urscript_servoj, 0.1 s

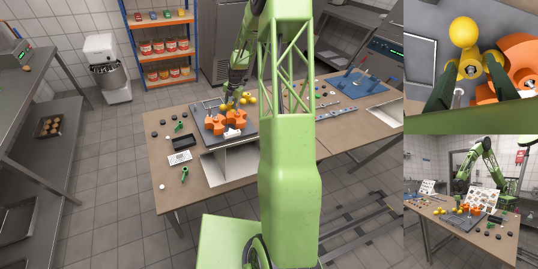R joints -10 44 104 0 33 43, 846 136 91, -1 0 -100, -55 -83 0, 50. Torso joints 715. Base. Camera 16 205 772, 64 9 -77, 13 -99 0
servoj([-0.1700, 0.7721, 1.8066, 0.0060, 0.5683, 0.7518])
rq_move(133)
set_torso([0.715])
set_base([0.000, 0.000, 0.0000])

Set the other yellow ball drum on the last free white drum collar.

servoj([-0.1699, 0.7696, 1.8063, 0.0061, 0.5709, 0.7517])
set_base([0.000, 0.000, 0.0003])
